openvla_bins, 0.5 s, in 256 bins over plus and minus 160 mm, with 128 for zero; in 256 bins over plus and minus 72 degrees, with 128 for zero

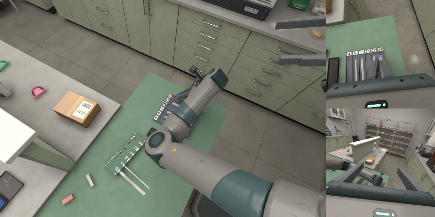R 326 -184 477, -94 -8 34, 23 -86 45, 128. L 88 -63 900, -46 19 86, 49 -76 43, 14. Camera 816, 3 -47 -88

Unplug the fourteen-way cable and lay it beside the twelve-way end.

128 128 128 128 128 128 255 124 132 142 128 128 128 8
